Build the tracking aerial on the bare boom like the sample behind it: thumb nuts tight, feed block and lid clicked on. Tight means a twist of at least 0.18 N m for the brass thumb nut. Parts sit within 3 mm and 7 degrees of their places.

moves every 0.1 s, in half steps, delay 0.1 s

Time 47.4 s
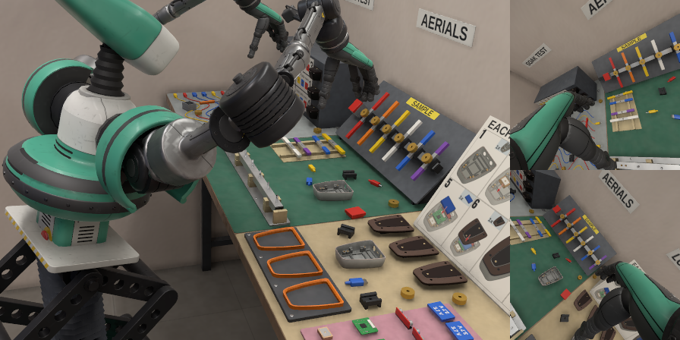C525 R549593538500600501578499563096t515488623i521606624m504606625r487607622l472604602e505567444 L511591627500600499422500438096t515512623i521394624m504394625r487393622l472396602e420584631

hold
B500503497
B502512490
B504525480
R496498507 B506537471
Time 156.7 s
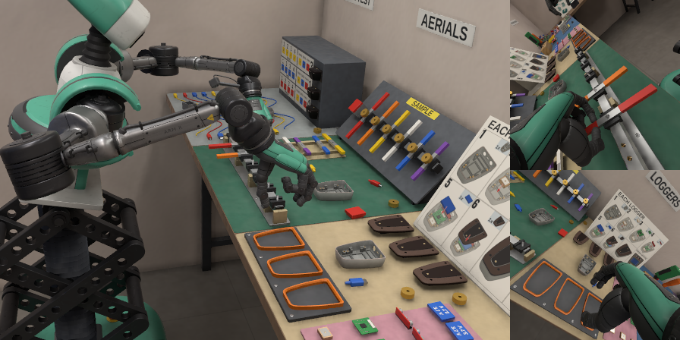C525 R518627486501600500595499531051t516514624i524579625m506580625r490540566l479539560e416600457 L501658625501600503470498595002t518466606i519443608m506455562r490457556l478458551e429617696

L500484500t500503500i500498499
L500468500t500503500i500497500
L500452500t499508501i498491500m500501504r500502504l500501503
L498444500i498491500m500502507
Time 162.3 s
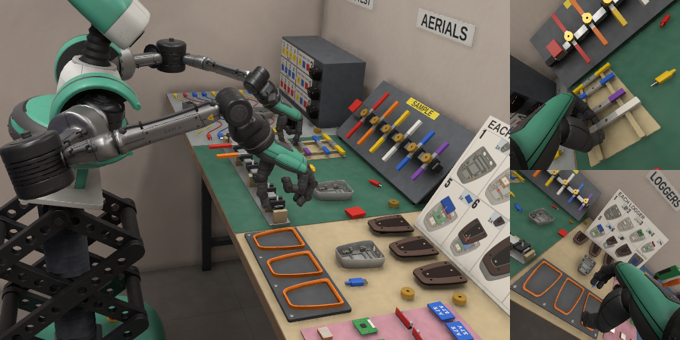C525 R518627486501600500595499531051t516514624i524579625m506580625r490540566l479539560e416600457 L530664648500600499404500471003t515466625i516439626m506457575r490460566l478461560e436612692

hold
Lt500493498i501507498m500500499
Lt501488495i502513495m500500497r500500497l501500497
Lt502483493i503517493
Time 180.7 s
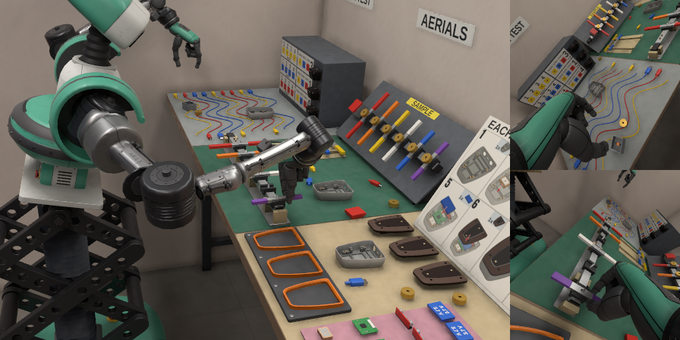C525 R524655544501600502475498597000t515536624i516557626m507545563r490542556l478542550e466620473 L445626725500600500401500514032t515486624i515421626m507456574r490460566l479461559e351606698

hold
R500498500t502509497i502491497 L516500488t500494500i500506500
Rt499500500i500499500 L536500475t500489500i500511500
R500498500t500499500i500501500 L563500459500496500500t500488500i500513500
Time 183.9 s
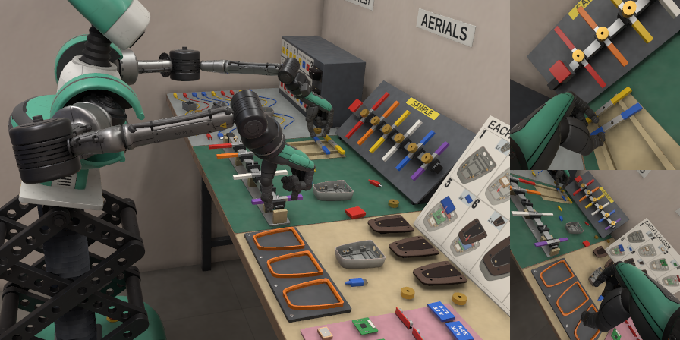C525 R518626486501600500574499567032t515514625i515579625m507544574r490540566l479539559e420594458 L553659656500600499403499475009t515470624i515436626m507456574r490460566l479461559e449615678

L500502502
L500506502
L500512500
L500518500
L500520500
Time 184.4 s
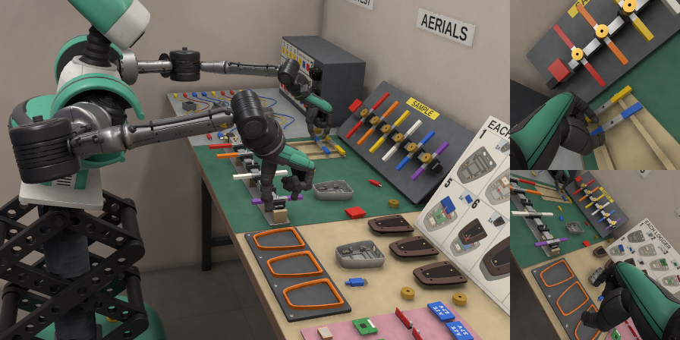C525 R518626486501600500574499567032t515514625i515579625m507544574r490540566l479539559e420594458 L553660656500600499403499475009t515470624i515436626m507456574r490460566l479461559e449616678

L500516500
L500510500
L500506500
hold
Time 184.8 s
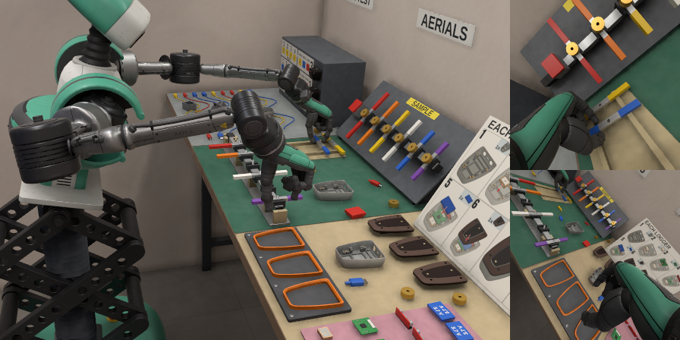C525 R518626486501600500574499567032t515514625i515579625m507544574r490540566l479539559e420594458 L553664656500600499403499475009t515470624i515436626m507456574r490460566l479461559e448617678

hold
hold
Lt500496500i501506500
hold
Lt500496500i501507499
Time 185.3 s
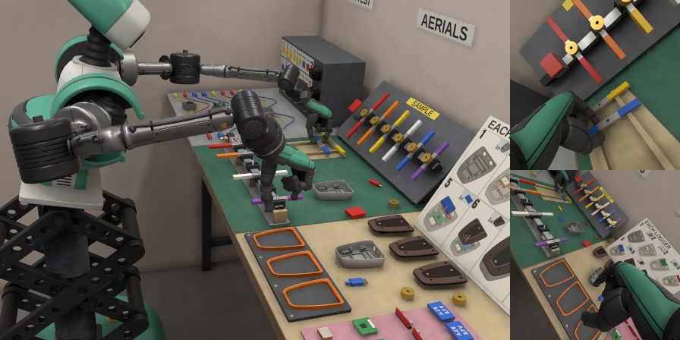C525 R518626486501600500574499567032t515514625i515579625m507544574r490540566l479539559e420594458 L553664656500600499403499475006t515469624i516439626m507456574r490460566l479461559e448618677

Lt500496500i501507500
Lt499500500i500503500
Lt500494498i500507497r500500499
Lt501487495i502512494m500500497r500500497l500500497
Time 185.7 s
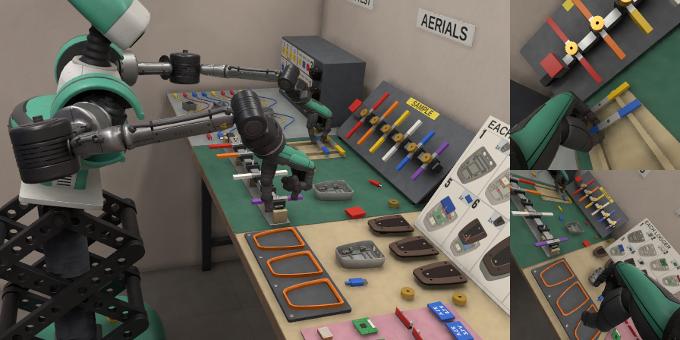C525 R518626486501600500574499567032t515514625i515579625m507544574r490540566l479539559e420594458 L553664656500600499403499475003t515468625i516443626m507456574r490460566l479461559e448618677

Lt502482494i503515493
L498490500m500500497r500500497
L498470498i502516494m500500497r500500497l501499498
L494454485500506500500m500500497l501499498
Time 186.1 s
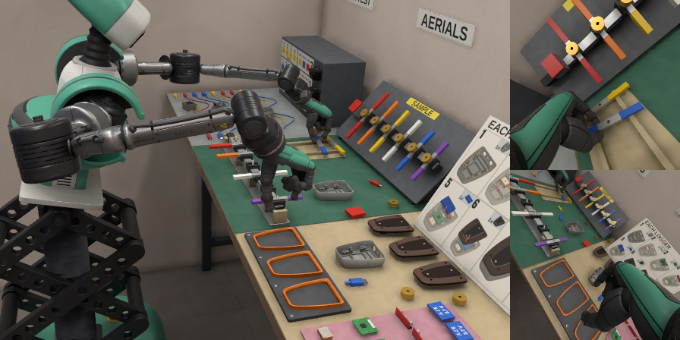C525 R518627486501600500574499567032t515514625i515579625m507544574r490540566l479539559e420594458 L553663656500600499403499475000t515465624i517444625m507456571r490460562l479461556e448617678

L486450461500514500500m500500497r500500497l501499498e497476506
L479458442500522500500m500500497l500500498e497480508
L474468431500530500500m500500497r500499497l500500498e497488506
L473478425500536500500
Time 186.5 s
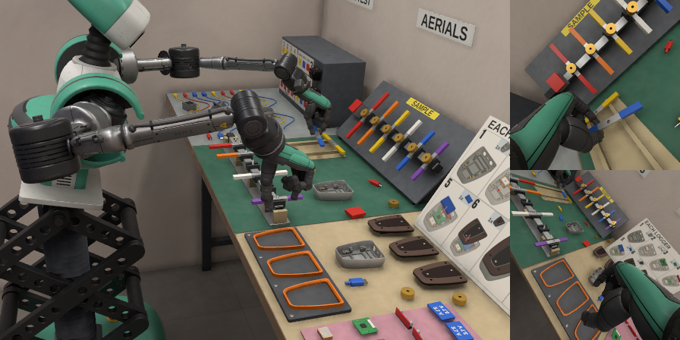C525 R518627486501600500574499567032t515514625i515579625m507544574r490540566l479539559e420594458 L550654647500600499401500487000t515465624i516444625m507456567r490460559l479460554e448613679

L474480423500538500500m500500497r500499498l500499498
L474486423500538502500
L474486423500538502500
L472488423500538500500m500499499r499499499l500499499
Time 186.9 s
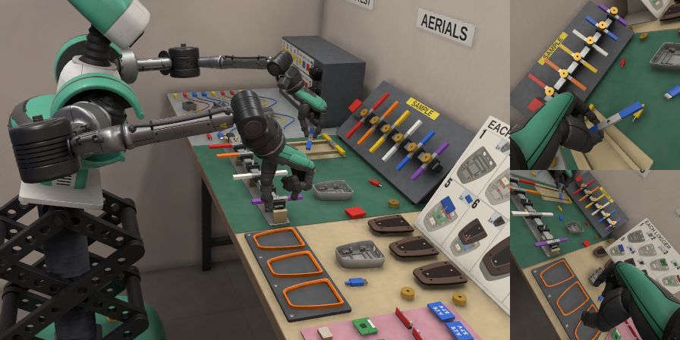C525 R518626486501600500574499567032t515514625i515579625m507544574r490540566l479539559e420594458 L544650631500600500401500515000t515465624i516444625m507456564r490459557l478459552e448613679

L472490423500538500500
L472490421500538500500e511496483
L474490421500538500500r500498499e513494480
L472492423500538500500
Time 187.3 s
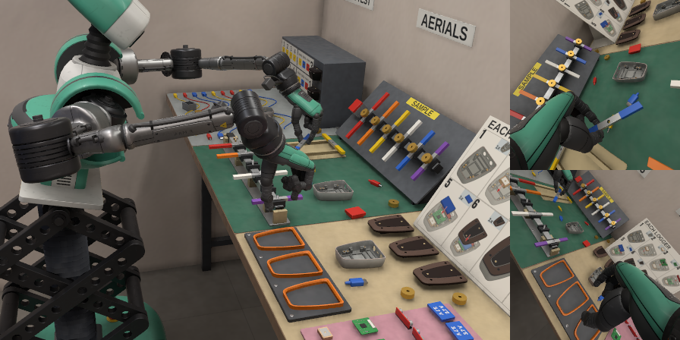C525 R518626486501600500574499567032t515514625i515579625m507544574r490540566l479539559e420594458 L538648614500600501409500542001t515465624i516444625m507455563r490458556l478458551e450613676

L472494423500536502500
L472494423500536500500
L474494423500538500500
L472496423500538500500
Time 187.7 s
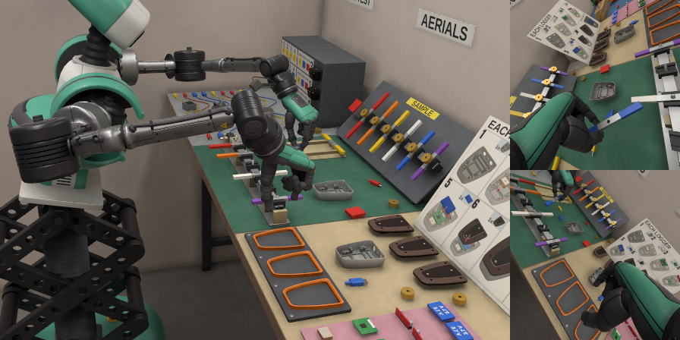C525 R518627486501600500574499567032t515514625i515579625m507544574r490540566l479539559e420594458 L532647597500600501424500565001t515465624i516444625m507455563r490457556l478458551e453614670

L472496423500538500500
L472496423500538500500
L474498421500536500500e518496452
L472500421500536500500
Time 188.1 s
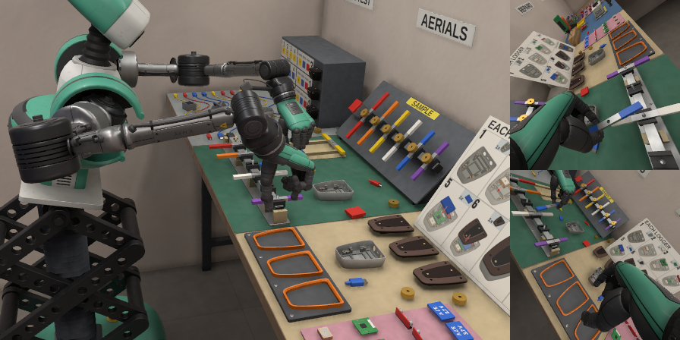C525 R518626486501600500574499567032t515514625i515579625m507544574r490540566l479539559e420594458 L526646581501600501446499584001t515465624i516444625m507455563r490457556l478458551e457615662

L472498423500538500500
L473500427500532500500
L476504432500520500500e511488457
L482508449498510500500e506478475
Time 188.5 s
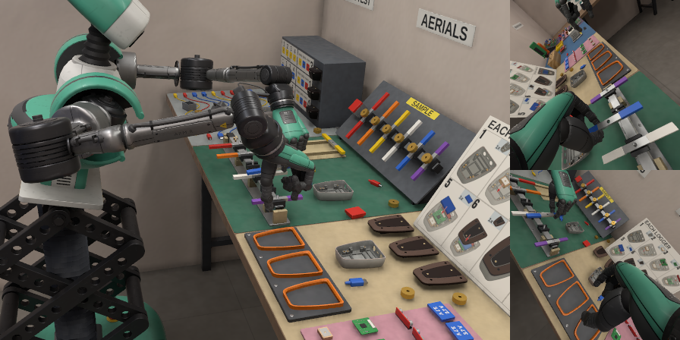C525 R518627486501600500574499567032t515514625i515579625m507544574r490540566l479539559e420593458 L521646564501600501468499595001t515465624i516444625m507455563r490457556l478458551e460614650

L490514474498504500500e504484490
L497512493
hold
hold
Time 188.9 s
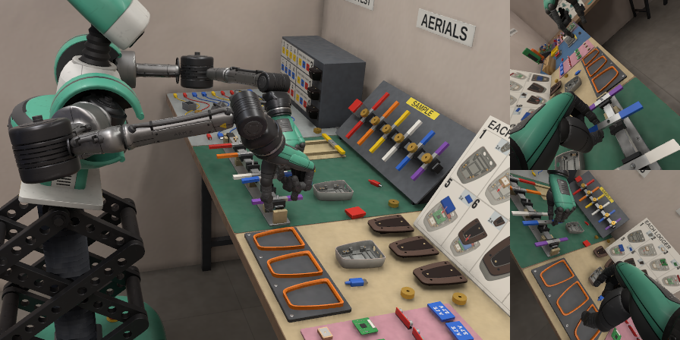C525 R518627486501600500574499567032t515514625i515579625m507544574r490540566l479539559e420594458 L519649559501600501471500596001t515465624i516444625m507455563r490457556l478458551e461611647

L500500502
hold
L500500500500498502500
L500504500499494504500e502490498
L500506500499492504500e502486500
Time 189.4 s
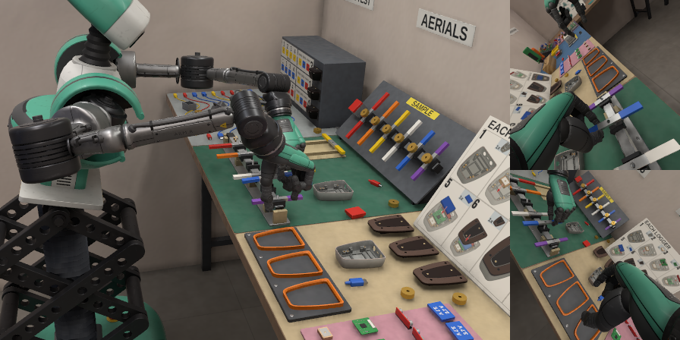C525 R518626486501600500574499567032t515514625i515579625m507544574r490540566l479539559e420594458 L519649559500600500469500595001t515465624i516444625m507455563r490457556l478458551e461612647

L500504500
L500504500e500490500
L500506500e500486500
L500504500e500486500
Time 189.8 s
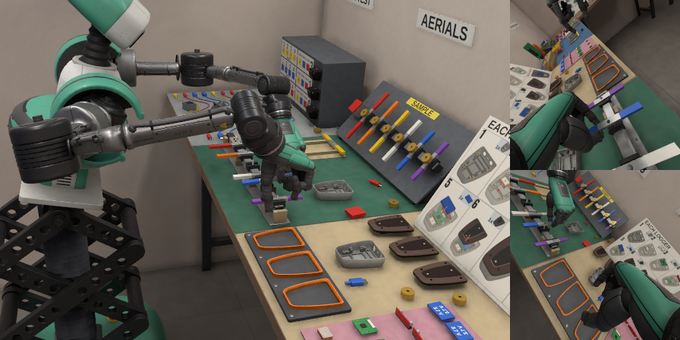C525 R518626486501600500574499567032t515514625i515579625m507544574r490540566l479539559e420594458 L519650559499600500467499594001t515465624i516444625m507455563r490457556l478458551e461610647

L500504500e500490500
L500504500t503484495
L500508502
L498510502
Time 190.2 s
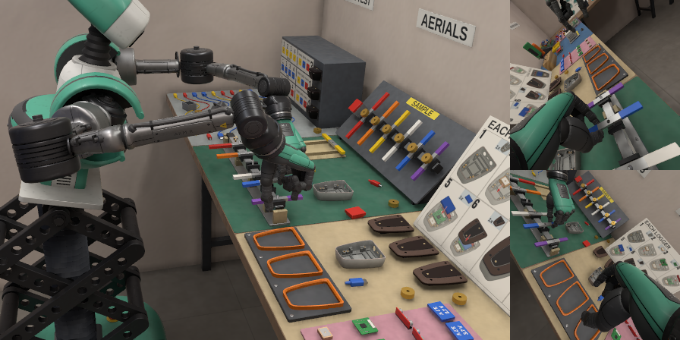C525 R518626486501600500574499567032t515514625i515579625m507544574r490540566l479539559e420593458 L519651559499600500467500594001t515465624i516444625m507455563r490457556l478458551e461607647

L500510500
L500510500
L500510500
L500508500
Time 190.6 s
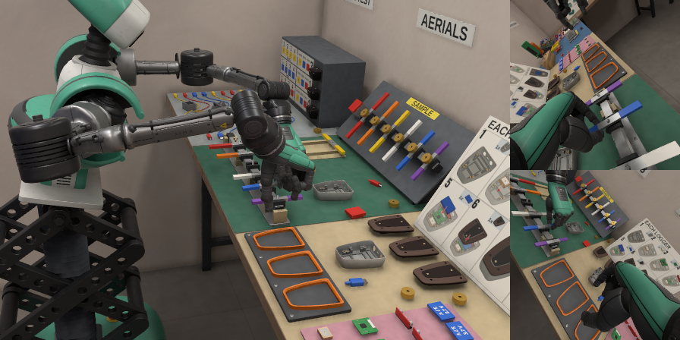C525 R518627486501600500574499567032t515514625i515579625m507544574r490540566l479539559e420593458 L519654559499600500467499594001t515465624i516444625m507455563r490457556l478458551e461609648

L500506500
hold
L498500500
hold
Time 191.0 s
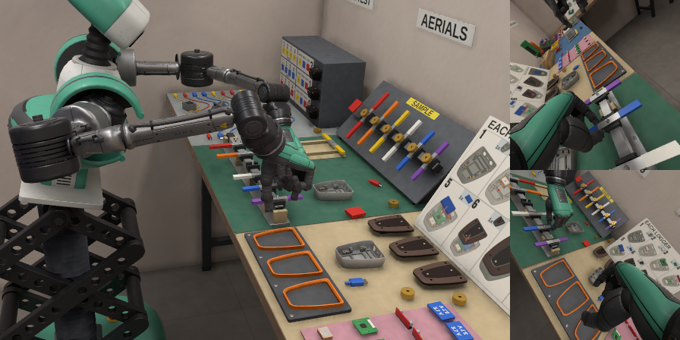C525 R518626486501600500574499567032t515514625i515579625m507544574r490540566l479539559e420593458 L519655559499600500467499594001t515465624i516444625m507455563r490457556l478458551e461609648

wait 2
L500498500t501492497i501508497
Lt499500500i500501500
Lt500501500i500499500
L500494500t500501500i500498500
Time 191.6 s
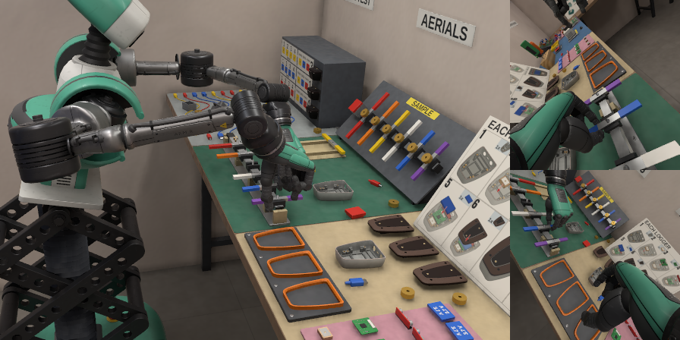C525 R518626486501600500574499567032t515514625i515579625m507544574r490540566l479539559e420593458 L519655559499600500467499594002t515466624i516443626m507455563r490457556l478458551e461609648

L500478500t501502500i500498500
L501464504502498500500t501502500i500497500
L510468528502494500500t500504500i499495500m500502503r500502504l500502503
L524478554500488500500t500502500m500501503l500501503
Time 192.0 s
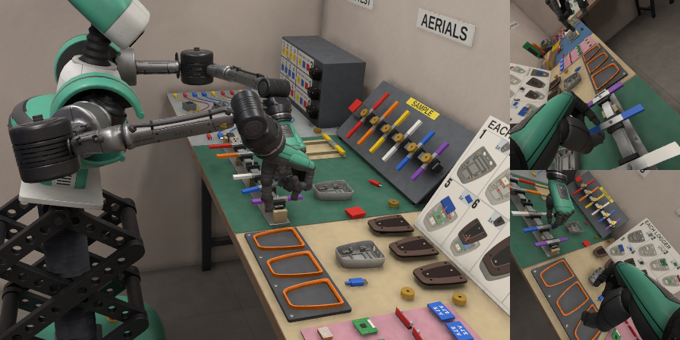C525 R518627486501600500574499567032t515514625i515579625m507544574r490540566l479539559e420593458 L519651559499600501466499594006t515469624i516441626m507455563r490457556l478458551e461608647

L536488581498474500500m499501507r500502507l501502505e488486553
L540494595500460500500r500500504l500501503e485482560
L543496602500454500500r500500504l500500503e480482562
L543498602500452500500m500500502r500500502l500500502
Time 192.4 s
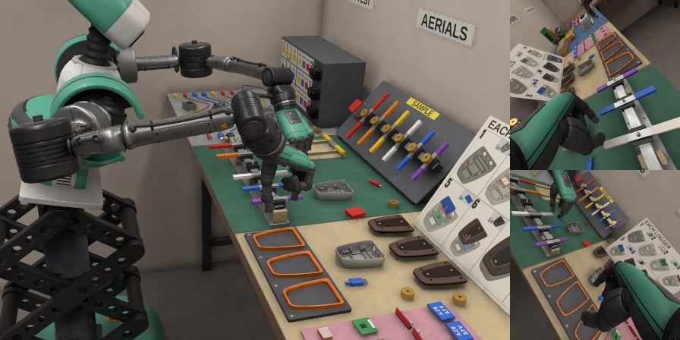C525 R518627486501600500574499567032t515514625i515579625m507544574r490540566l479539559e420594458 L526648575499600500450499586009t515471624i515436626m506457569r490459562l478460556e459605657

L543498600500452500500m500500502r500500502
L543500600500452500500m500500502r500500502l501500501
L543500602500454498500m500500502l501500501
L543500602500454498500m500500502r500501501e483488530
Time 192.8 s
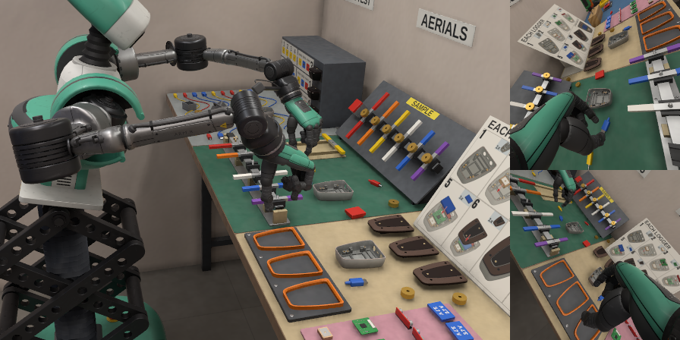C525 R518626486501600500574499567032t515514625i515579625m507544574r490540566l479539559e420594458 L535648596498600499423499563009t515471624i515436626m506457572r490459565l478460558e454602668

L543502600500452500500r500501501l500501501e487484520
L543504600502452500500
L543506600502452498500
L543506600502452498500
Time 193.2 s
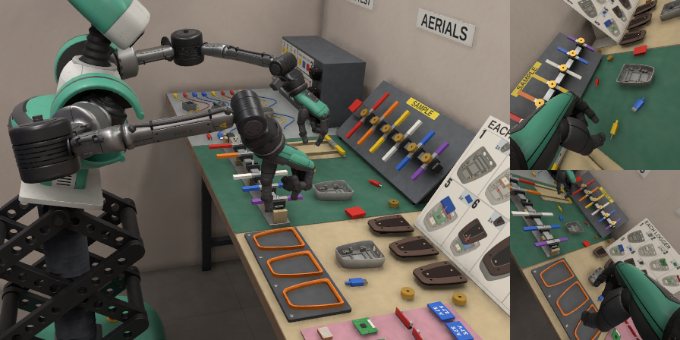C525 R518626486501600500574499567032t515514625i515579625m507544574r490540566l479539559e420594458 L545649618499600499406499533009t515471624i515436626m506457574r490460566l478461559e451600673

L543508600500452500500
L543510598500452500500
L541516598502454498500e511502483
L540518593502456498500e514504476
